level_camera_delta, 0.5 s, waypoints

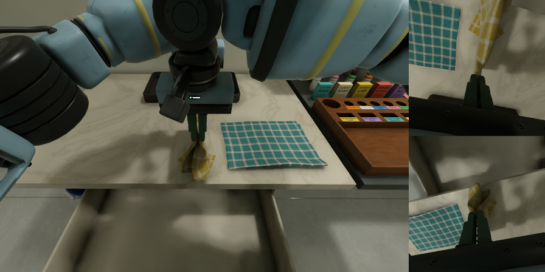R -12 243 249, 1 100 7, -100 0 1, 4. L -13 242 405, 0 100 -1, -100 0 0, 2. Base. Head 0 45. Camera 1202, 0 71 71, 100 0 0

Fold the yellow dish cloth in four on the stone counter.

R508525510500500500499 L509525511500500500501 B500500500
